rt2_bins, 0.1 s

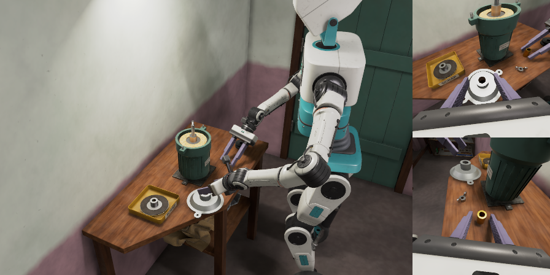R 428 17 22, 41 64 -65, 84 -55 0, 52. L 463 297 102, 57 -48 -67, -64 -77 0, 74. Base. Camera 204 1543 1252, 17 -80 -58, -98 -20 -1

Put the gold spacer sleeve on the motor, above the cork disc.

0 127 128 128 126 128 128 232 128 128 128 128 128 128 108 128 128 128
